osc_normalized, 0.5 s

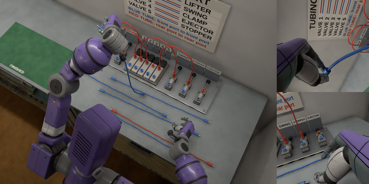R 523 -203 117, 36 62 -70, 87 -50 0, 22, tips 15 22 124, 15 73 126, 6 43 74, -10 40 66. L 564 207 544, 0 77 -64, -100 0 0, 1, tips 13 -36 125, 16 -59 126, 7 -46 62, -11 -43 56. Base. Camera 16 -322 1482, 36 25 -90, 52 -86 -3

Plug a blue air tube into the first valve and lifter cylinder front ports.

[0.000, 0.000, 0.000, 0.000, 0.000, 0.000, 0.55, 0.000, 0.000, 0.000, 0.000, 0.000, 0.000, 0.000, 0.000, 0.000, 0.000, 0.000, 0.000, 0.000, 0.000, 0.000, 0.000, 0.000, 0.000, 1.00, 0.000, 0.000, 0.000, 0.000, 0.000, 0.000, 0.000, 0.000, 0.000, 0.000, 0.000, 0.000, 0.000, 0.000, 0.000]
